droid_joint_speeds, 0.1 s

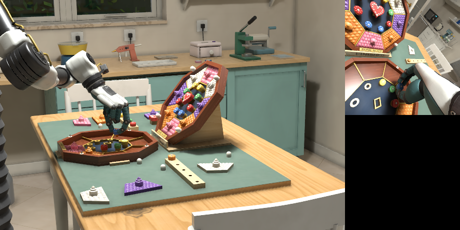R joints -32 43 118 1 -93 111, 230 -482 877, 0 0 -100, 1 -100 0, 15, tips 15 30 124, 24 60 125, 6 60 125, -10 43 56, -22 42 51. Torso joints 446. Base. Camera -1251 -1351 1331, 88 41 -24, 41 -91 -2

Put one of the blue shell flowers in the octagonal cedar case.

[0.02, -0.01, -0.01, 0.00, 0.00, -0.02, 1.00, 0.000, 0.000, 0.000, 0.000, 0.000, 0.000, 0.000, 0.000, 0.000, 0.000, 0.000, 0.000, 0.000, 0.000, 0.000, 0.000, 0.155, 0.056, 0.20]
